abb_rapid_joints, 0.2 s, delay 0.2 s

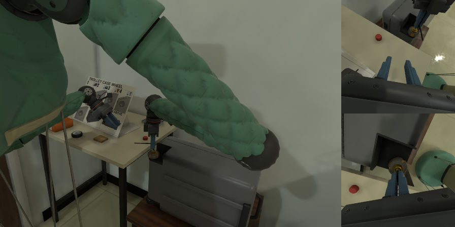R joints 27 46 -57 115 47 -89 -55, 572 -210 58, 0 0 -100, -93 -37 0, 4. L joints 2 9 -18 113 48 -85 126, 601 4 110, 12 -71 -70, -99 -17 0, 34. Torso joints 857. Base. Camera -261 -534 559, 90 27 -35, 31 -95 7
T_ROB_R: MoveAbsJ [26.9,46.0,-57.5,114.7,46.6,-89.2,-55.4], vmax, fine, tool0;
T_ROB_R: g_MoveTo 4.4;
T_ROB_L: MoveAbsJ [2.0,9.5,-17.7,112.5,48.4,-84.7,126.4], vmax, fine, tool0;
T_ROB_L: g_MoveTo 33.5;
Set_torso [856.5];
Set_base [0.0,0.0,0.0];

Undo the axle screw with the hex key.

T_ROB_R: MoveAbsJ [26.9,46.1,-56.7,115.5,47.0,-90.1,-53.0], vmax, fine, tool0;
T_ROB_R: g_MoveTo 0.0;
T_ROB_L: MoveAbsJ [1.9,9.5,-17.7,112.7,48.4,-84.8,126.5], vmax, fine, tool0;
